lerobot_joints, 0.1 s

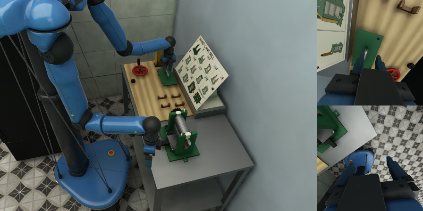R joints 8 0 110 0 -110 -8, 422 -265 222, 0 0 -100, 0 -100 0, 94. L joints 38 16 71 0 -87 -100, 437 492 118, 0 -1 -100, -88 -47 0, 34. Torso joints 830. Base. Camera 477 -899 1253, -4 68 -73, 99 12 6
{"right_j1.pos": 8.3, "right_j2.pos": -0.4, "right_j3.pos": 110.4, "right_j4.pos": 0.0, "right_j5.pos": -110.0, "right_j6.pos": -8.3, "right_grip.pos": 100, "left_j1.pos": 38.0, "left_j2.pos": 16.2, "left_j3.pos": 70.6, "left_j4.pos": 0.4, "left_j5.pos": -86.8, "left_j6.pos": -99.9, "left_grip.pos": 37, "t1.pos": 830.3, "forward.pos": 0.0, "left.pos": 0.0, "turn_left.pos": 0.0}

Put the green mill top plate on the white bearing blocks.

{"right_j1.pos": 8.4, "right_j2.pos": -0.4, "right_j3.pos": 110.4, "right_j4.pos": 0.0, "right_j5.pos": -110.0, "right_j6.pos": -8.4, "right_grip.pos": 100, "left_j1.pos": 40.5, "left_j2.pos": 20.4, "left_j3.pos": 63.3, "left_j4.pos": -0.1, "left_j5.pos": -83.5, "left_j6.pos": -107.4, "left_grip.pos": 37, "t1.pos": 830.3, "forward.pos": 0.0, "left.pos": 0.0, "turn_left.pos": 0.0}
